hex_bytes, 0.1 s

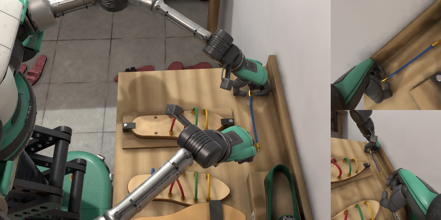R 114 819 394, 0 100 0, 80 0 60, 8, tips 18 31 106, 18 63 108, 6 43 74, -10 40 66, -22 39 59. L 210 938 640, 0 100 -1, -100 0 3, 11, tips 17 -28 106, 17 -65 108, 6 -43 74, -10 -40 66, -22 -39 60. Base. Camera 1813, -3 84 54, 100 3 0

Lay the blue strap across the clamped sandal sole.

800800800800800800EAD8008008008008008008008008008008008008008008008028067FF800800800EE08007DF7FF8048267FB800800800800800800800800800800800800
